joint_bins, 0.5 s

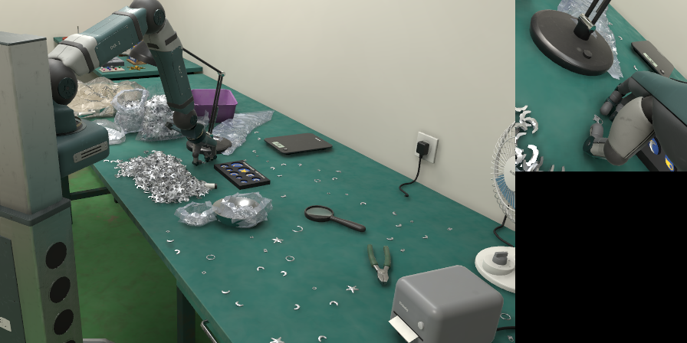R joints 7 61 100 -19 11, 649 -49 -5, 5 11 -99, 96 -28 2, 9, tips 18 30 106, 18 64 108, 7 44 74. Torso joints 654. Base. Camera -850 -986 715, 83 40 -39, 45 -89 5

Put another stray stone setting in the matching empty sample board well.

128 128 128 128 128 0 127 132 129 129 120 128 128 128 128 128 128 128 128
